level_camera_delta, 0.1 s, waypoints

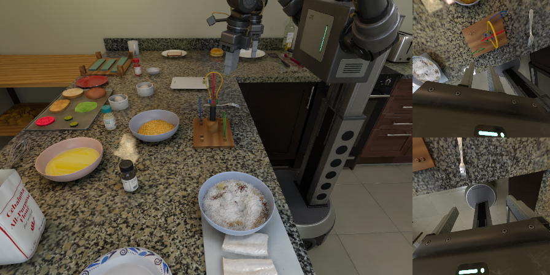R 208 304 1133, 0 100 0, -9 0 100, 110. L 83 265 773, -9 99 6, 55 0 84, 29. Camera 559, 1 58 82, 100 -1 0

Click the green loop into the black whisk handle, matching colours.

R501500500 L506545473500569500500
